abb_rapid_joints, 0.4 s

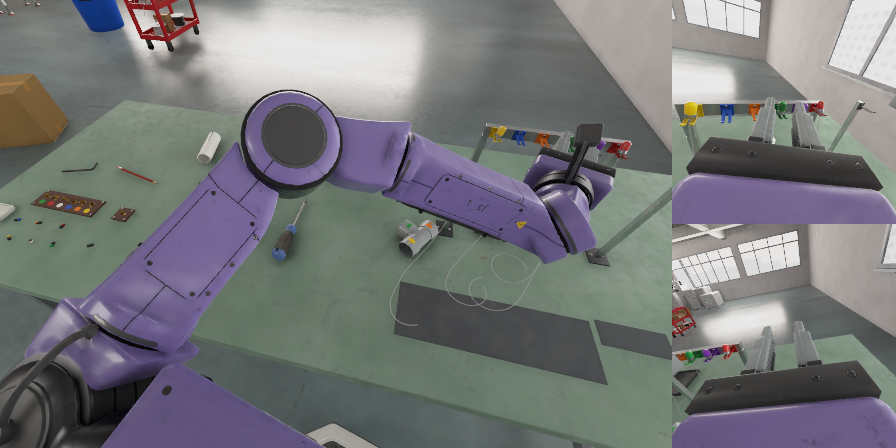R joints 77 77 110 104 -150 -20 -112, 676 -366 355, 98 18 0, 18 -98 0, 30. L joints 116 -8 62 78 -135 -76 -44, 658 -147 324, 99 -16 0, -16 -99 0, 26. Torso joints 754. Base. Head 25 50. Camera 121 32 616, 58 27 -77, 42 -91 0
T_ROB_R: MoveAbsJ [77.2,77.3,110.0,104.1,-150.2,-20.5,-111.7], vmax, fine, tool0;
T_ROB_R: g_MoveTo 29.5;
T_ROB_L: MoveAbsJ [116.0,-7.7,62.2,77.6,-135.0,-76.3,-44.3], vmax, fine, tool0;
T_ROB_L: g_MoveTo 26.3;
Set_torso [753.8];
Set_base [0.0,0.0,0.0];
Set_head [25.0,49.9];

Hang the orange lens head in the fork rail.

T_ROB_R: MoveAbsJ [77.1,77.3,110.1,104.2,-150.4,-20.6,-111.5], vmax, fine, tool0;
T_ROB_L: MoveAbsJ [118.1,1.3,67.5,93.0,-120.4,-88.5,-37.6], vmax, fine, tool0;
T_ROB_L: g_MoveTo 29.5;
